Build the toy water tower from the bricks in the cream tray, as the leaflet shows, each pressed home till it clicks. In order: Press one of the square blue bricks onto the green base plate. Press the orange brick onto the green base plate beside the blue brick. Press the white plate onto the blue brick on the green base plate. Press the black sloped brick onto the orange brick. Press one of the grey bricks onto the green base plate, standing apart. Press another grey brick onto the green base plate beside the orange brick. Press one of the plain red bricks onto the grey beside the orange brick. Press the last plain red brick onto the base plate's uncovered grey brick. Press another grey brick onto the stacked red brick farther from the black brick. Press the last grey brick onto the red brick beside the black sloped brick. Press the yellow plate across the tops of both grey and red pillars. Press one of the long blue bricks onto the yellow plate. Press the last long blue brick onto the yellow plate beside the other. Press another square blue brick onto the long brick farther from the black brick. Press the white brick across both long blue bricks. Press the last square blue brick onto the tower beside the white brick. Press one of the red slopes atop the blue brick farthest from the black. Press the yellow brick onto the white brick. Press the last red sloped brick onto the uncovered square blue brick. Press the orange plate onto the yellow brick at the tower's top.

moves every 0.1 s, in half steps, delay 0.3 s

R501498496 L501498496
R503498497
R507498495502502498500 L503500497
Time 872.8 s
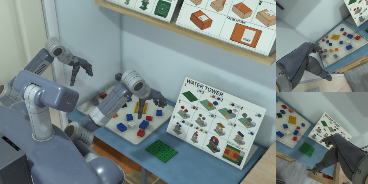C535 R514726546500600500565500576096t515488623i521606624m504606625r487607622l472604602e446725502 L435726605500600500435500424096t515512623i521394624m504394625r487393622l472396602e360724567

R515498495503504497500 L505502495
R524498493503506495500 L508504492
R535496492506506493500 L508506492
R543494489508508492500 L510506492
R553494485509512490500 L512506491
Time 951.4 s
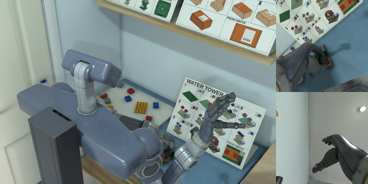C535 R581672476591459493460410516096t515488623i521606624m504606625r487607622l472604602e525790479 L535793550501600500435500424025t515474624i523433625m506433625r490457556l478458551e464764581

hold
L496522499
hold
hold
hold
L496516499
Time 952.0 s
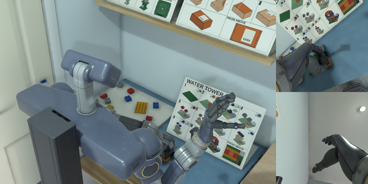C535 R581672476591458493460410516096t515488623i521606624m504606625r487607622l472604602e525790479 L535793550502600500435501424025t515474623i523434625m506433624r490457556l478458551e463765581

L496510499
L496506499e502496502
L496500499e503494503
L496496499e504496501
L496492499
hold
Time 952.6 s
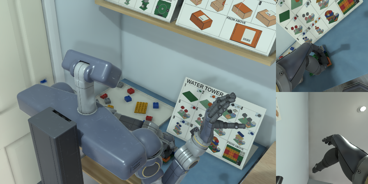C535 R581672476591459493460410516096t515488623i521606624m504606625r487607622l472604602e525790479 L535793550501600500435500424025t515474623i523434625m506433624r490457556l478458551e464764582

hold
hold
L498498500
hold
hold
hold
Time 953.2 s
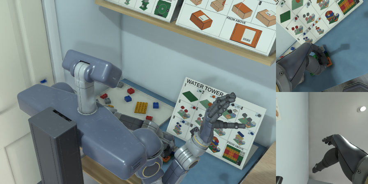C535 R581672476591459493460410516096t515488623i521606624m504606625r487607622l472604602e525790479 L535792550500600500435500424025t515474623i523434625m506433625r490457556l478458551e464764582

L498500498500498500500
L501502496
L500504498
L498508500
L496506501
L495502503
L496500499
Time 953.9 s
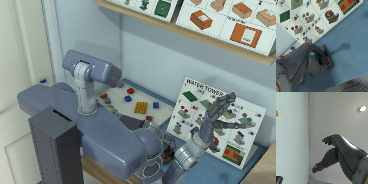C535 R581672476591459493460410516096t515488623i521606624m504606625r487607622l472604602e525790479 L536792549500600500436500423025t515474623i523434625m506433625r490457556l478458551e465764581

hold
L501502496
L502502498
L502500502
L499502504
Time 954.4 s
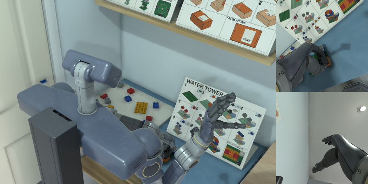C535 R581672476591459493460410516096t515488623i521606624m504606625r487607622l472604602e525790479 L535793549500600500436500423025t515474623i523434625m506433625r490457556l478458551e464764581

L498512502
L496520499
L494520499
hold
hold
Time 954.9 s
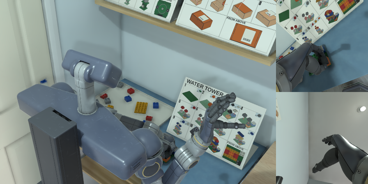C535 R581672476591459493460410516096t515488623i521606624m504606625r487607622l472604602e525790479 L536794549501600500436500423025t515474623i523434625m506433625r490457556l478458551e464764581

L496518499
L496520499
hold
L496518499
L496508499
L496500499t503473491i499514496m500513496
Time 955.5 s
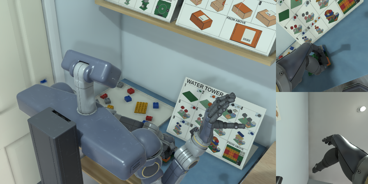C535 R581672476591458493460410516096t515488623i521606624m504606625r487607622l472604602e525790479 L536794549501600500436501423025t514474623i523434625m506433624r490457556l478458551e463765581

L496498499t501490498i500505499m500505499
Lt500501500i500499500m500499500
Lt500502500i499498500m499498500
Lt500502500i499497500m500497500
Lt500503500i500496500m500496500
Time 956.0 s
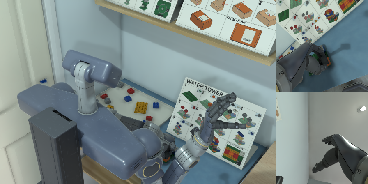C535 R581672476591459493460410516096t515488623i521606624m504606625r487607622l472604602e525790479 L536793550500600500436500423027t515475624i524433625m506433625r490457556l478458551e464765581

hold
Lt500503500m500499500r500501502l500501501
Lt500501500r500502506l500500503
Lm500499500r500501504l500501504
Lm500499500r500503504l501503504
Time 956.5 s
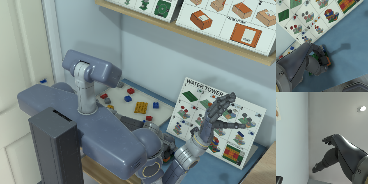C535 R581672476591459493460410516096t515488623i521606624m504606625r487607622l472604602e525790479 L536794549500600500436500423036t515479624i523428625m506428625r490457556l478458551e464765581

Li500499500r500502504l501502505
hold
L498496500
L498484500r500500502l500500501
L496468499t500502500i500498500m500498500e513482507
